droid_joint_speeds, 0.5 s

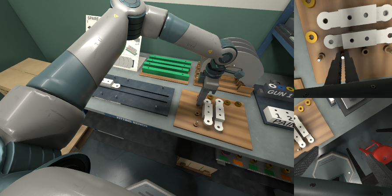R joints 129 53 -90 125 -58 106 -73, 419 -283 312, 7 -10 -99, -54 -84 4, 128. L joints 104 9 -112 88 -74 72 -9, 608 -27 38, -1 0 -100, -99 -13 1, 9. Torso joints 548. Base. Head 26 48. Camera 126 33 512, 61 29 -74, 43 -90 0

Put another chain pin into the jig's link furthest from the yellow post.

[0.00, 0.00, 0.00, 0.00, 0.00, 0.00, 0.00, 0.00, 0.08, 0.02, 0.06, 0.01, 0.07, 0.08, -0.02, 1.00, 0.000, 0.000, 0.000, 0.000, 0.00, 0.00]
